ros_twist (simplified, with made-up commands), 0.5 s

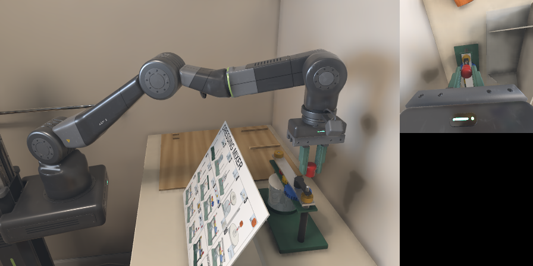R 698 -390 244, 0 0 -100, -99 17 0, 24. Base. Camera 332 -893 632, 19 88 -44, 97 -23 -5

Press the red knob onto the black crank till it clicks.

twist: {linear: {x: -0.001, y: -0.003, z: -0.005}, angular: {x: 0.00, y: 0.00, z: 0.00}}
gripper: {position: 0.012}
cmd_vel: {linear: {x: 0.000, y: 0.000}, angular: {z: 0.000}}
